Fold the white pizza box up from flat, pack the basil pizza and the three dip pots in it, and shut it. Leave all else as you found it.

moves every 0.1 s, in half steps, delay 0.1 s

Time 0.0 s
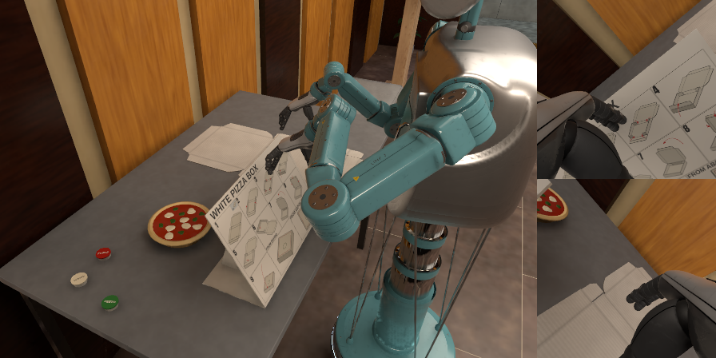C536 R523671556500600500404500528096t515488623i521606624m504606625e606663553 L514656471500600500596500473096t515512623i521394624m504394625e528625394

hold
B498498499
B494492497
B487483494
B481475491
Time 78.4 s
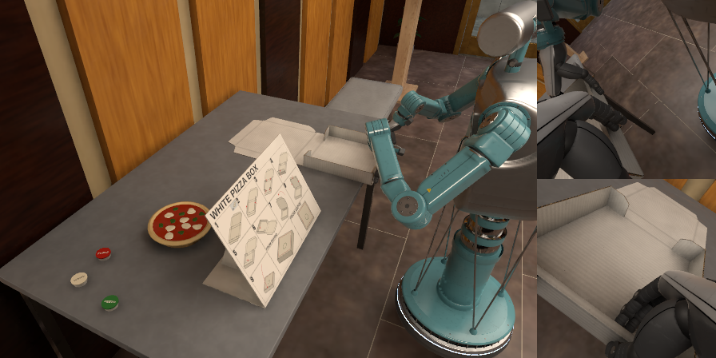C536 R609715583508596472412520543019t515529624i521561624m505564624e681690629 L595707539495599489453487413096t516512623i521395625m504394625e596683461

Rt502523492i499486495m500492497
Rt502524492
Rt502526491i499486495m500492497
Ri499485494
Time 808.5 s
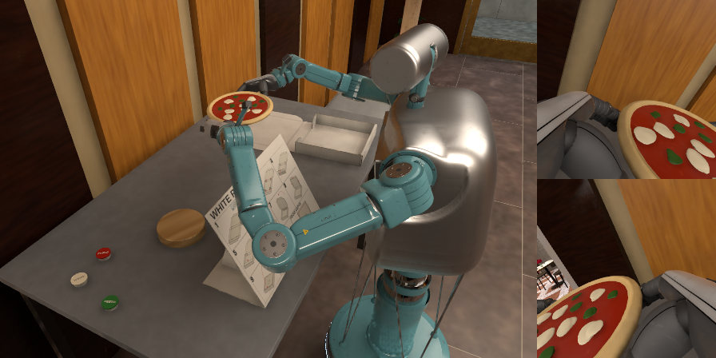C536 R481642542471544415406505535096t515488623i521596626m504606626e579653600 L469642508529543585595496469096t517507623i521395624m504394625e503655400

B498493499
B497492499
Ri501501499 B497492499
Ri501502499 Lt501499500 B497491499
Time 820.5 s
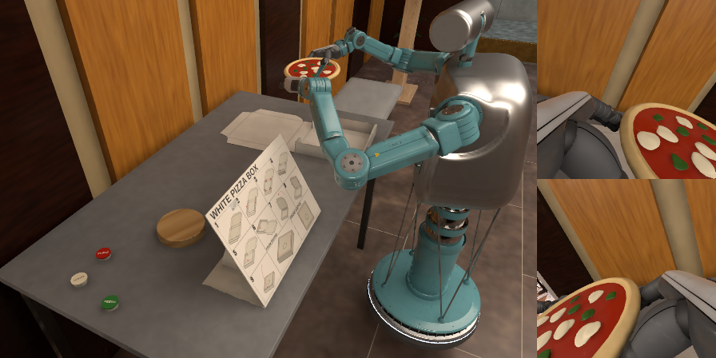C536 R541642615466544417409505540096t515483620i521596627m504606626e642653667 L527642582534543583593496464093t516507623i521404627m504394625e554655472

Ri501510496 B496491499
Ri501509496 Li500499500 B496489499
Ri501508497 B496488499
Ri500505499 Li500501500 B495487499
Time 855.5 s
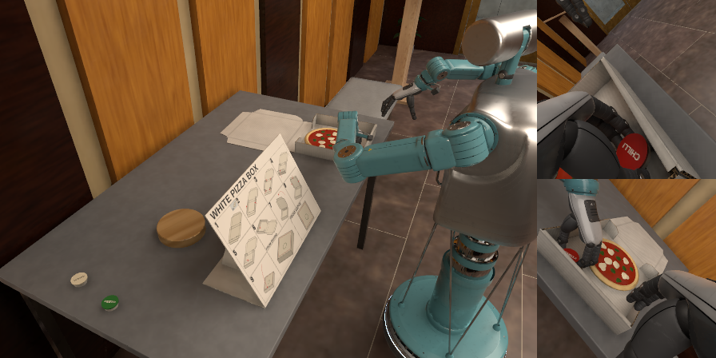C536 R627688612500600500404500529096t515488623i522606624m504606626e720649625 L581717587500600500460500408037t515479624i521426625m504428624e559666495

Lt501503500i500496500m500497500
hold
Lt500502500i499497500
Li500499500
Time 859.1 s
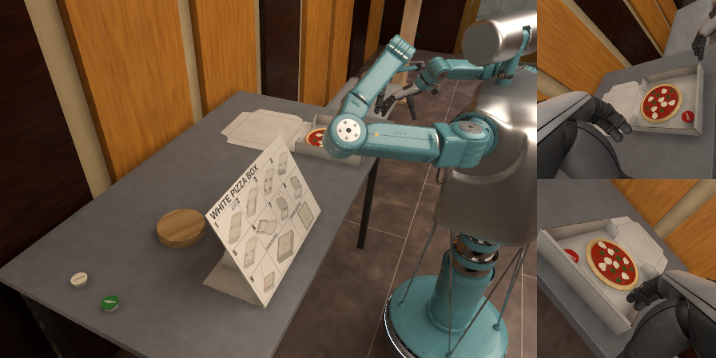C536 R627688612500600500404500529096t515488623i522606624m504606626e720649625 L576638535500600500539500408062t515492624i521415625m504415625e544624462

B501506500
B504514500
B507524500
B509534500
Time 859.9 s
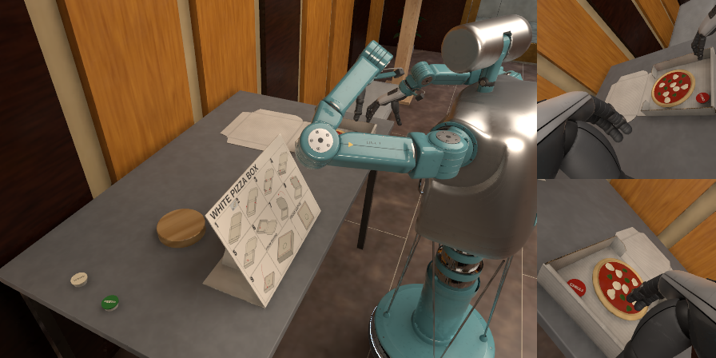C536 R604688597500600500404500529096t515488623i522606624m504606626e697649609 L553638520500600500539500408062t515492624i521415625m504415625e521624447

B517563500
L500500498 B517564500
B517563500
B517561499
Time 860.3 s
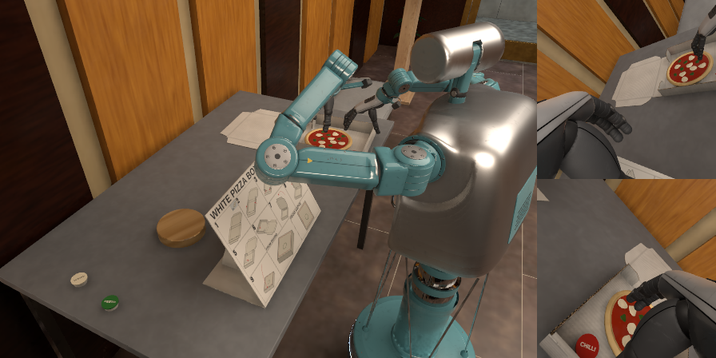C536 R579688581500600500404500529096t515488623i522606624m504606626e673649593 L528638503500600500539500408062t515492624i521415625m504415625e496624431

B516558499
B514553500
B512546500
B510539500
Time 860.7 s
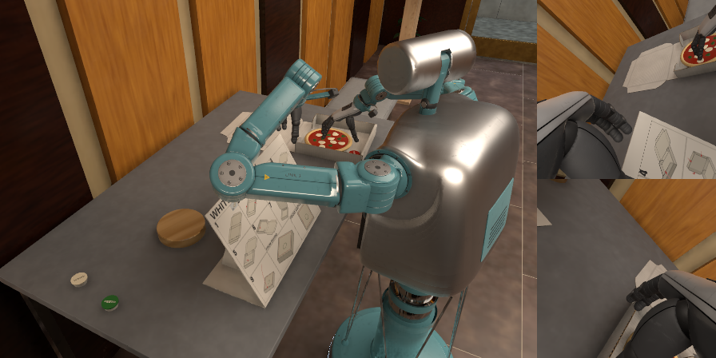C536 R558688568500600500404500529096t515488623i522606624m504606626e652649580 L507638490500600500539500408062t515492624i521415625m504415625e476624418

B508530500
B506521500
B503511500
hold
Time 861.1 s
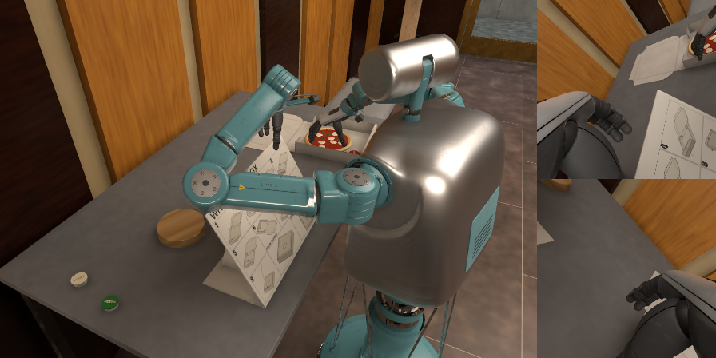C536 R550688562500600500404500529096t515488623i522606624m504606626e643649574 L498638484500600500539500408062t515492624i521415625m504415625e467624413

hold
hold
hold
hold
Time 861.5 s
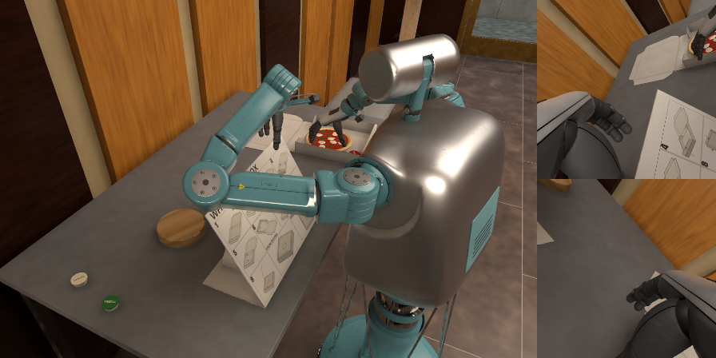C536 R550688562500600500404500529096t515488623i522606624m504606626e644649575 L499638485500600500539500408062t515492624i521415625m504415625e467624413

hold
hold
L463506476500490500500
L425510450500480500500
L411512436500476500500
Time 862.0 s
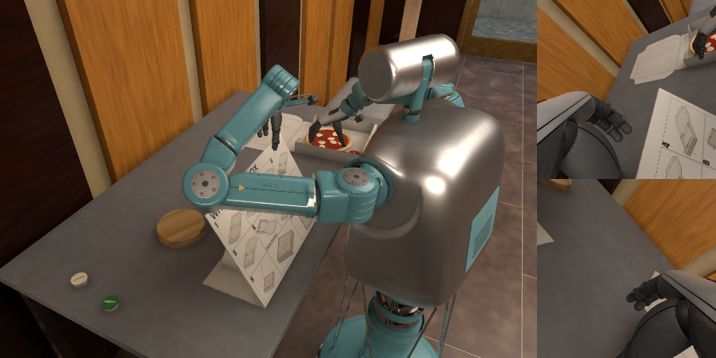C536 R550688562500600500404500529096t515488623i522606624m504606626e644649574 L494639482500600500543500410062t515492624i521415625m504415625e467627404

L411512438500476500500
L413514442500476500500
L413514442500478500500
L413516440500478502500
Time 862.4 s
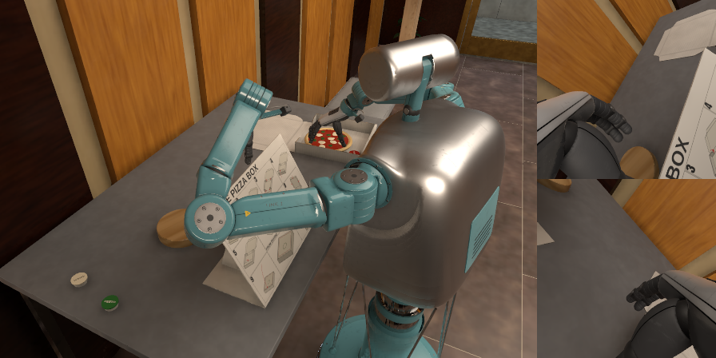C536 R550688562500600500404500529096t515488623i522606624m504606626e644649574 L477641470501600500556500417062t515492624i521415625m504415625e471630390

L413520442500476502500
L417526444498476500500
L419532446498478500500
L421536446500478502500
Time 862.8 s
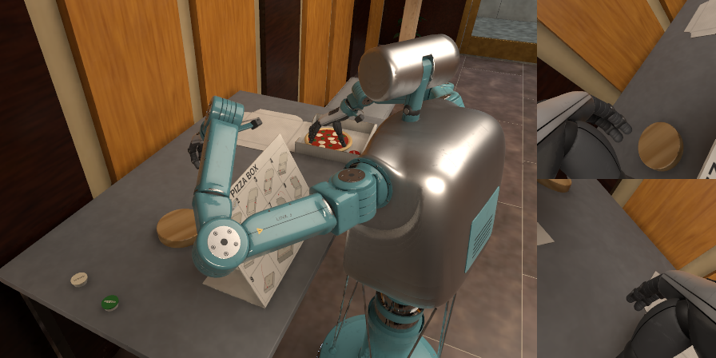C536 R550688562500600500404500529096t515488623i522606624m504606626e644649574 L457646456501600500571499430062t515492624i521415625m504415625e479631373

L421540448500480502500
L423546450500480500500
L425552450500480500500
L428554452500480502500
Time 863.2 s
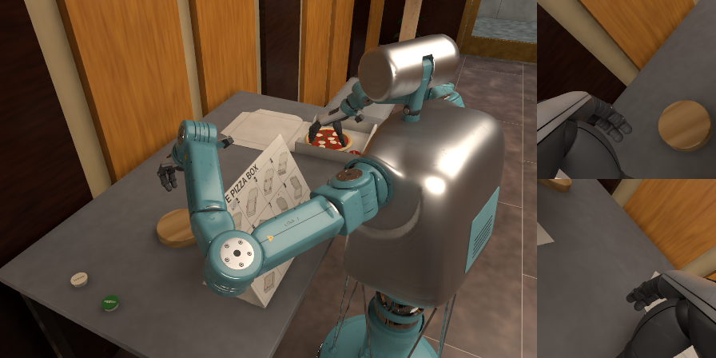C536 R550688562500600500404500529096t515488623i522606624m504606626e644649574 L440656445501600500581499441062t515492624i521415625m504415625e485631365

L432560451500480502500
L434564455500482502500
L434568455500482500500
L434572457500482500500
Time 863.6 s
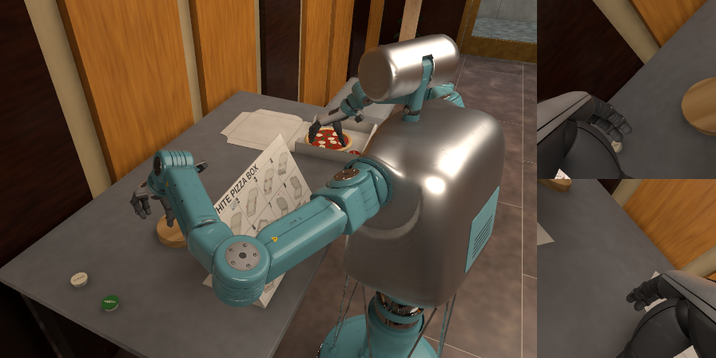C536 R550688562500600500404500529096t515488623i522606624m504606626e644649574 L426669434501600500588499453062t515492624i521415625m504415625e487631363

L434572457500482502500
L436572457500484502500
L436572457500484502500
L436572459500482502500
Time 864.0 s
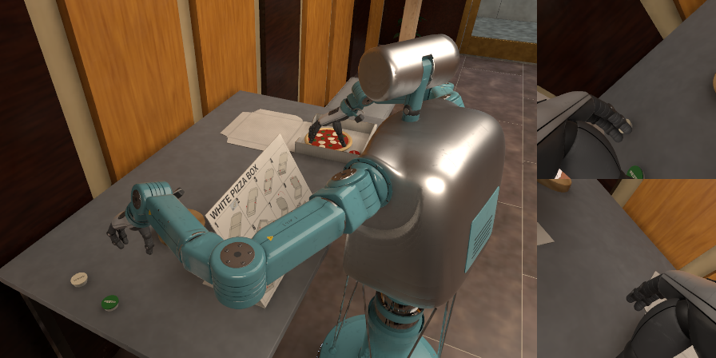C536 R550688562500600500404500529096t515488623i522606624m504606626e644649574 L412684425501600500593499464062t515492624i521415625m504415625e485634365

L436572459500482500500
L434572459500482500500
L438568461500484502500e480526533
L463542476500490502500
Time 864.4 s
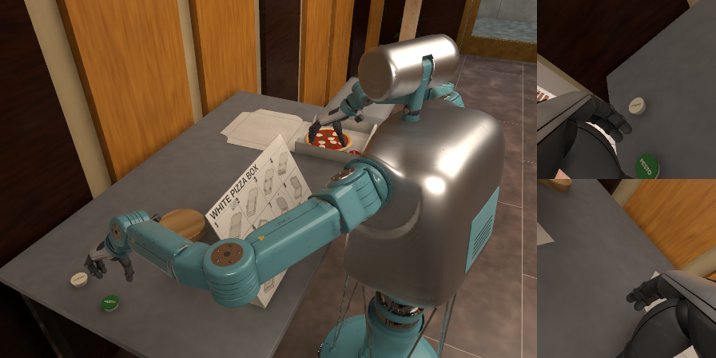C536 R550688562500600500404500529096t515488623i522606624m504606626e644649574 L399698417501600500597499475062t515492624i521415625m504415625e482639369

L486512493
hold
hold
hold
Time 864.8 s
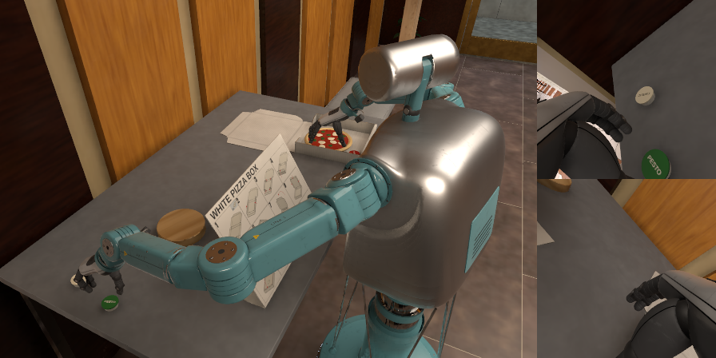C536 R550688562500600500404500529096t515488623i522606624m504606626e644649574 L395703413500600500598500479062t515492624i521415625m504415625e480641372

hold
L500500502
hold
L500500502
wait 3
L498536498i500501500
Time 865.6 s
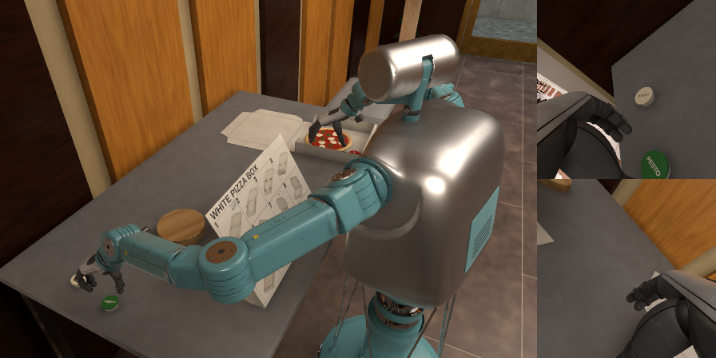C536 R550688562500600500404500529096t515488623i522606624m504606626e643649574 L395703414500600500598500479062t515492624i521415625m504415625e480641372

L498568498t500498500i500502500m500502500
L500574498t500495500i500503500m500501500
L500554498t500498500i500501500m500502500
L500528500
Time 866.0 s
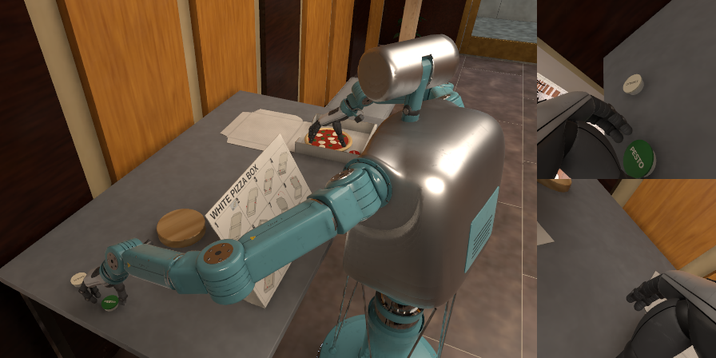C536 R550688562500600500404500529096t515488623i522606624m504606626e643650574 L394716413500600500598500479057t515489624i521417625m504416625e479645375

L500510500
hold
Lt500498500i500503500m500502500
L500500500t500497500i500502500m500501500
Lt501492500i500505500m500502500
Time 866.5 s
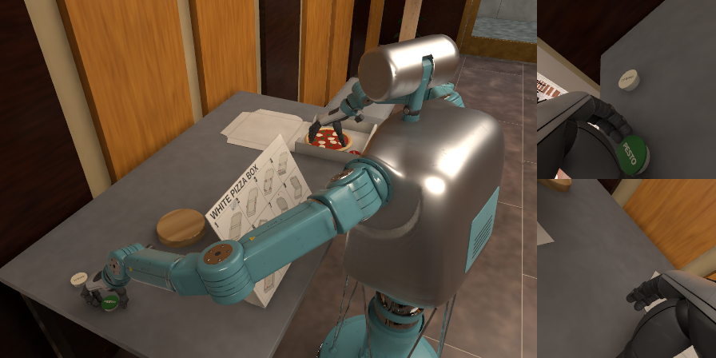C536 R550688562500600500404500529096t515488623i522606624m504606626e643649574 L394718413500600500598500479055t515488624i521418625m504418625e479646376

Lt501488499i500508500m500504500
Lt500491500i500506500
Lt500490499i500508499m500505500
Lt500495500m500505500
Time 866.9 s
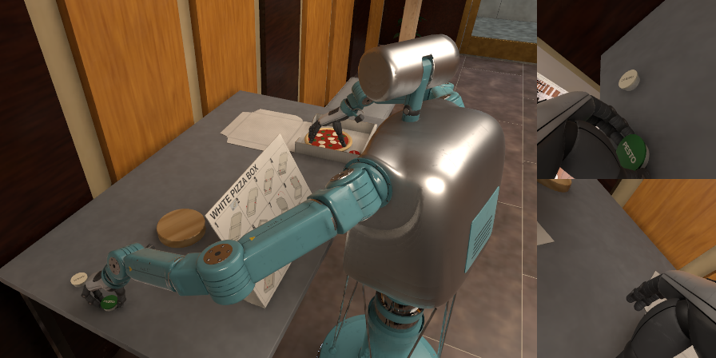C536 R550688562500600500404500529096t515488623i522606624m504606626e643649574 L394717413500600500598500479040t516477624i521424625m504421625e479646376

Lt500492498i500508499m500506499
Li499506499
Lt501493498
Lt501491499i499508499m500504500
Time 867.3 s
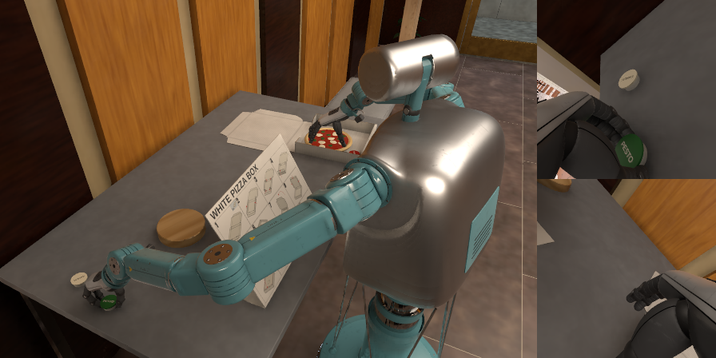C536 R550688562500600500404500529096t515488623i522606624m504606626e643649574 L394718413500600500598500479034t515475623i521427625m504426624e479646376

hold
Li500508499
Lt501489498i500508499m500504500
L500496500m500504499
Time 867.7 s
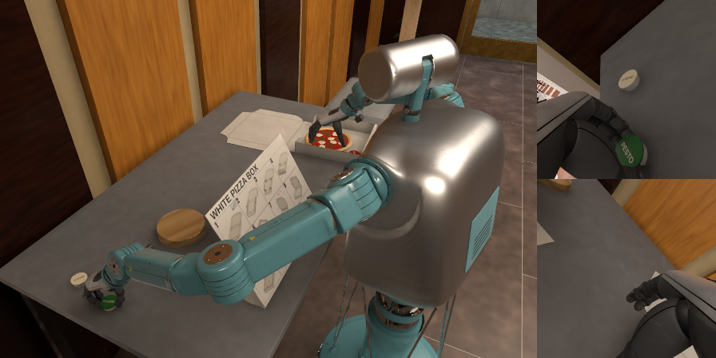C536 R550688562500600500404500529096t515488623i522606624m504606626e643649574 L394718413500600500598500479033t515475624i521428625m504427625e479646376

L500472500i500509499
L500444500
L500430500
L500432500t500492499i500506499m500502500
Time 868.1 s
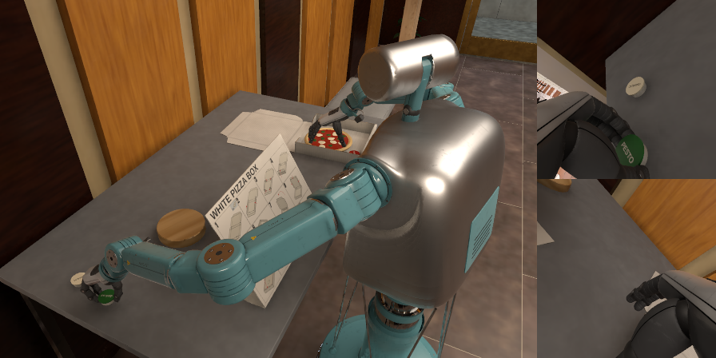C536 R550688562500600500404500529096t515488623i522606624m504606626e643649574 L394708413500600500598500479032t515475624i521428626m504428625e479642373

L500458500
L500486500
hold
hold
L522464503
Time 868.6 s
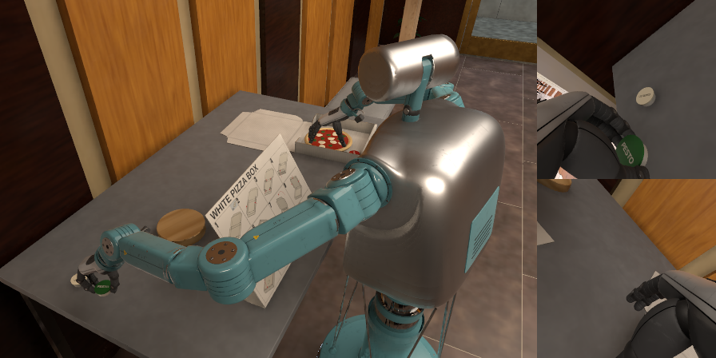C536 R550688562500600500404500529096t515488623i522606624m504606626e643649574 L394703413500600500598500479033t515476624i522428626m504427625e480641372

L544426508
L554408507
L554412507t501489498i499507499m501503499
L555412509t501488497m501504499
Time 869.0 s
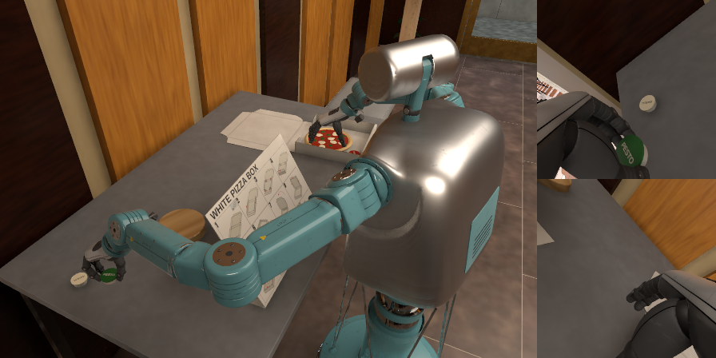C536 R550688562500600500404500529096t515488623i522606624m504606626e643649574 L402690415500600500598500479033t515476624i522428626m504427625e484635366

L555412509i499508498
L554410507
L554412507
L557412509t501488497i500509498m500505498
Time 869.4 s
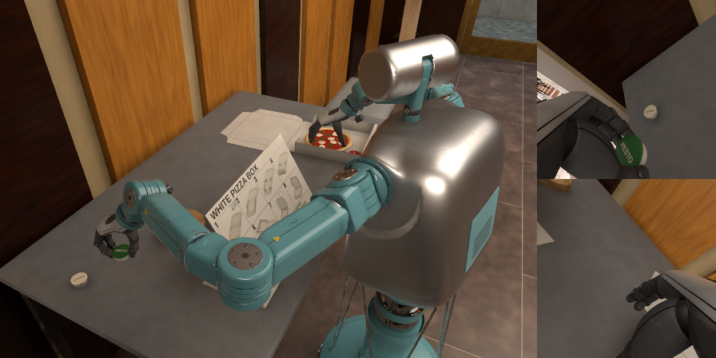C536 R550688562500600500404500529096t515488623i522606624m504606626e643649574 L415669417499600500598501479031t515474624i521429625m504428625e490628359

L557412509
L555412509
L555410509
L555410509
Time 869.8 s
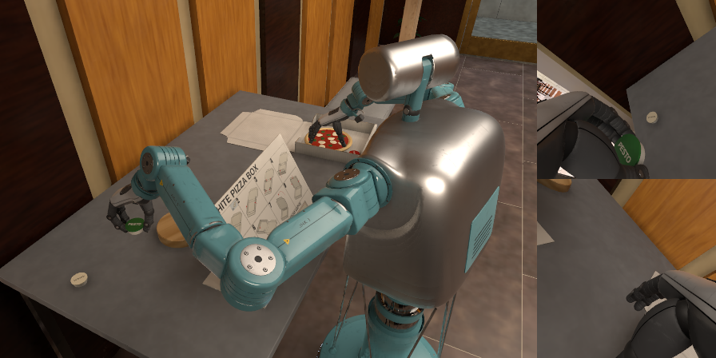C536 R550688562500600500404500529096t515488623i522606624m504606626e643649574 L425653418499600500598501479030t515474624i521429625m504428625e492627358

L551418510
L532448504
L512482501
L502498500t502490498i499507499m500504499
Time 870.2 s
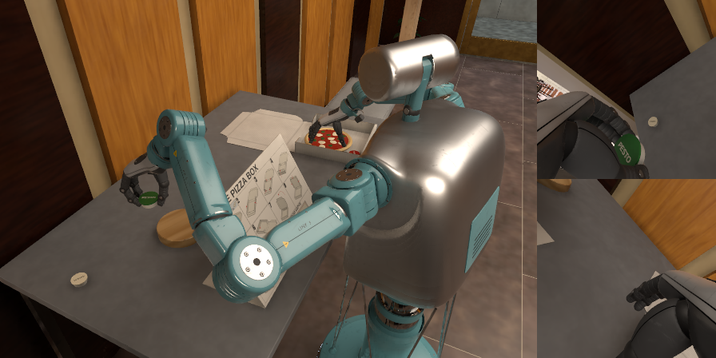C536 R550688562500600500404500529096t515488623i522606624m504606626e643649574 L435637420499600500598501479030t515474624i521429625m504428625e489627361

Lt501492498i499505499
B500499500
B499494500
Lm500503499 B496486500
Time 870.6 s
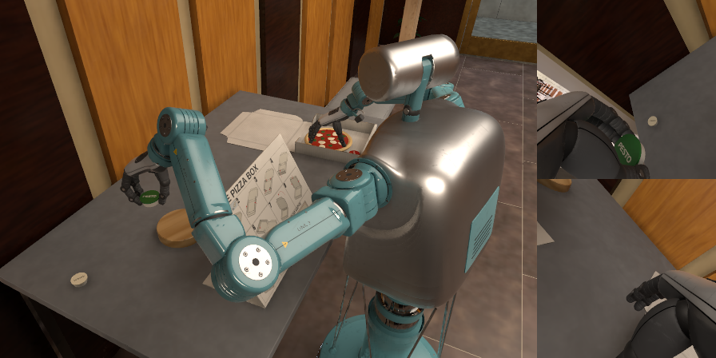C536 R550688562500600500404500529096t515488623i522606624m504606626e644649575 L435637420500600500598500479031t516475624i521429625m504429625e489627361

B493476500
B491466500
B489457500
B487450501
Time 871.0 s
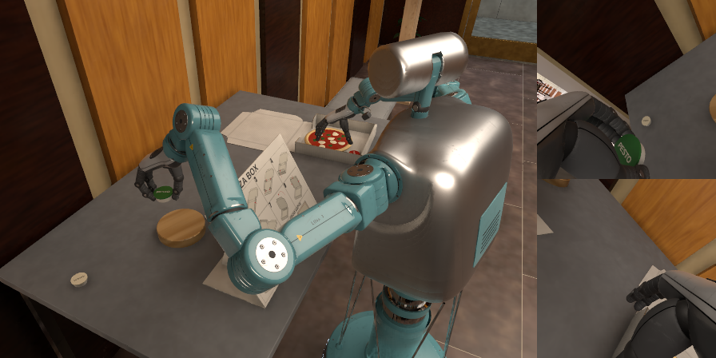C536 R558688568500600500404500529096t515488623i522606624m504606626e652649580 L443637425500600500598500479031t516475624i521429625m504429625e497627366

B485444501
B484440500
B483437500
B483436501
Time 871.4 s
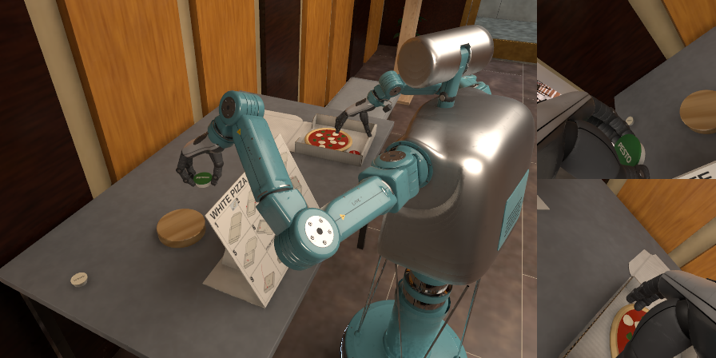C536 R582688583500600500404500529096t515488623i522606624m504606626e679649598 L468637441500600500598500479031t516475624i521429625m504429625e525627384

B483436501
L500500500 B484439500
B485443500
B486448500
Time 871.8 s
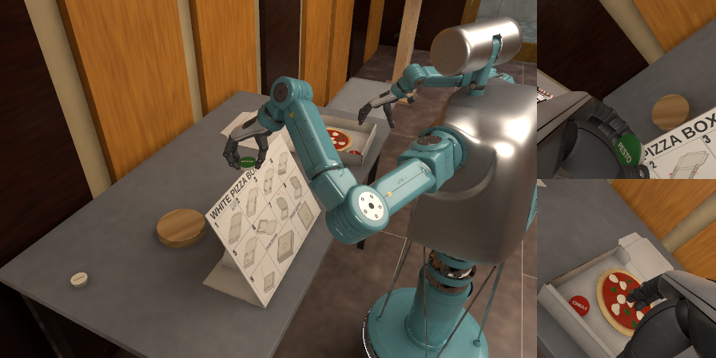C536 R607688599500600500404500529096t515488623i522606624m504606626e702649613 L492637457500600500598500480031t516475624i521429625m504429625e548627399

B488454500
B490463500
B492472501
B495481501
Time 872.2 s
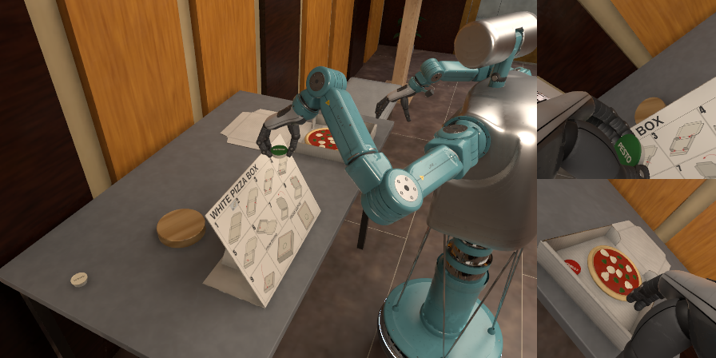C536 R623688610500600500404500529096t515488623i522606624m504606626e717649623 L509637468500600500598500480031t516475624i521429625m504429625e563627409

B498491500
hold
hold
hold
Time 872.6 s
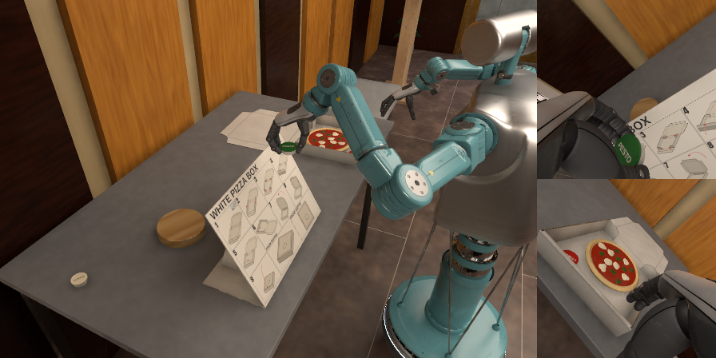C536 R626688612500600500404500529096t515488623i522606624m504606626e719649624 L511637469500600500598500480031t516475624i521429625m504429625e565627410

hold
hold
Lt499491498i501505499
hold
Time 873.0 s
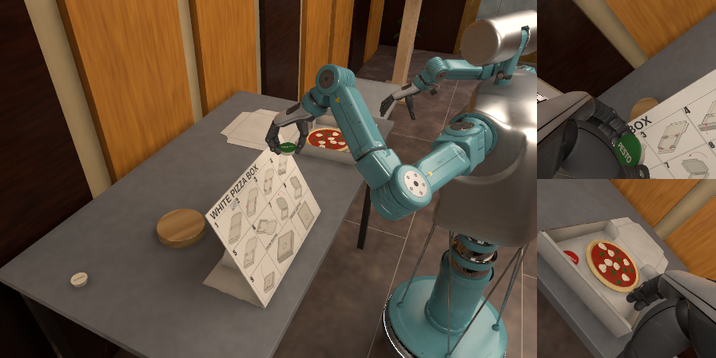C536 R626688612500600500404500529096t515488623i522606624m504606626e719649624 L511637469500600500598500480031t516475624i521429625m504429625e565627410

hold
L522518537500514500500
L544534572500528500500
L552542590500534500500
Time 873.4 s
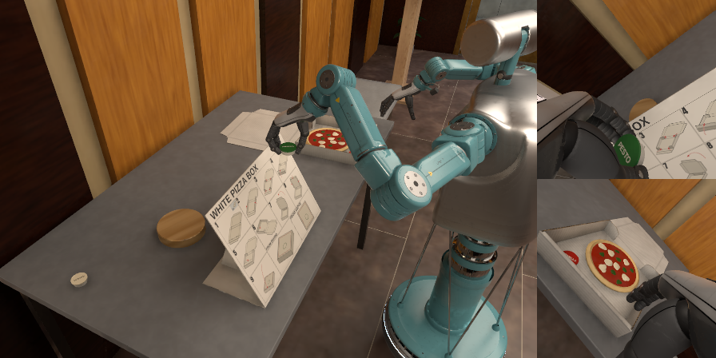C536 R626688612500600500404500529096t515488623i522606624m504606626e719649624 L513638472500600500597500476031t515474624i522429625m504428625e565628410

L552542590500534500500t501490498i499506499m500504499
L552542588500534500500t502489498i499507499
L552542588502534500500t502487497m500505499
L552542588502534498500
